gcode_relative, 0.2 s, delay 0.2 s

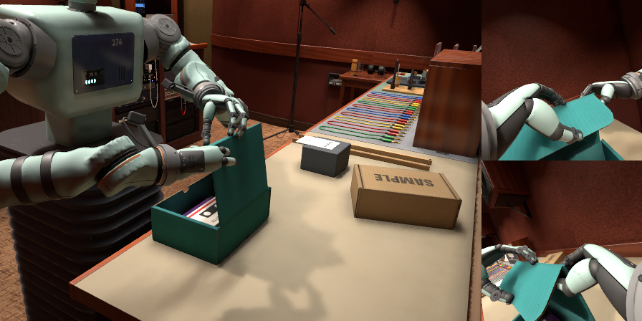R 510 -121 1018, -17 92 -34, 95 25 18, 2, tips 12 29 103, 17 44 105, 4 43 105. L 472 -66 1036, 38 -61 -69, -88 -2 -47, 54, tips 15 -5 105, 19 -68 106, 4 -75 105. Base. Camera 872 -694 1278, -46 81 -36, 86 50 4

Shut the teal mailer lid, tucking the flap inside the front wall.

T1 G91 G1 X-12.7 Y0.6 Z-4.9 A0.3 B-6.1 C0.1 S0.0
T2 G91 G1 X-12.2 Y0.4 Z-9.9 A0.0 B0.0 C0.0 S39.2
